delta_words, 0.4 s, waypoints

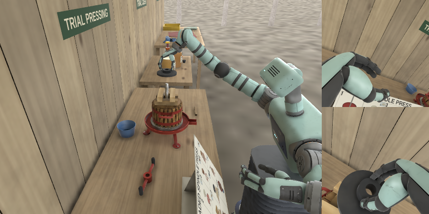R 24 388 1138, -4 94 -33, -99 0 12, 40, tips 11 11 105, 20 63 105, 4 64 105. L 218 387 378, -22 31 93, 97 0 23, 34, tips 13 -15 105, 20 -62 105, 6 -63 105. Base. Camera 816, -1 48 87, 100 2 0

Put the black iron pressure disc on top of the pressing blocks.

R right 1 up 1 away 5 ccw 1 close 15t504534490i498483496m500484494 L right 1 up 2 away 5 tipaway 0t500500500i500500500m500500500 B490519513
